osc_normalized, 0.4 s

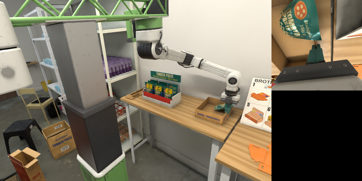R 680 -343 63, -1 2 -100, -1 -100 -2, 4. Base. Camera -354 -544 631, 65 66 -38, 68 -73 -9

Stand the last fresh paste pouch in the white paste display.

[0.003, 0.083, 0.000, 0.000, 0.000, 0.000, 0.89, 0.000, 0.000, 0.000]
